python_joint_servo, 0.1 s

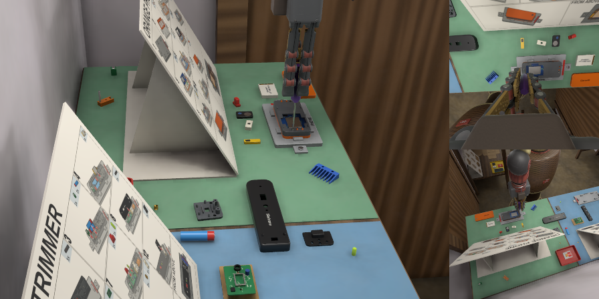R joints 44 9 37 101 1 33 -31, 381 -341 921, 0 1 -100, -24 -97 -1, 14. Torso joints 246. Base. Camera 839 571 1418, -29 -80 -53, -94 33 2
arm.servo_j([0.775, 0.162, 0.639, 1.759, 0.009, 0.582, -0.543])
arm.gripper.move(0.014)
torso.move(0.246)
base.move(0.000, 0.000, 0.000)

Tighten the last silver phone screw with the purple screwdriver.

arm.servo_j([0.777, 0.166, 0.639, 1.757, -0.001, 0.585, -0.023])
arm.gripper.move(0.005)
